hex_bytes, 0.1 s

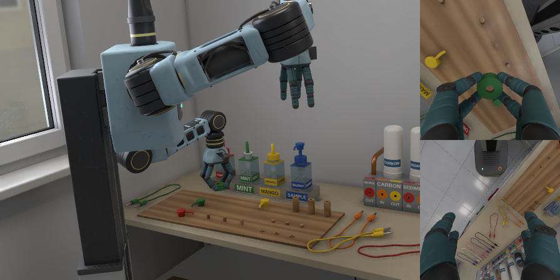R 196 225 1285, 0 100 0, -8 0 100, 112, tips 19 -66 131, 19 66 131, -19 66 131, -19 -66 131. L -19 567 1683, 0 100 -1, -92 0 -39, 23, tips 19 19 130, 19 -20 131, -19 -20 131, -19 20 131. Base. Camera 1482, -2 24 97, 100 8 0

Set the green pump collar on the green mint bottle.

80080080080080080000080080080080080080080080080080080080078A74C7777FF80671EED4800800800800800800800800800800800800800800800
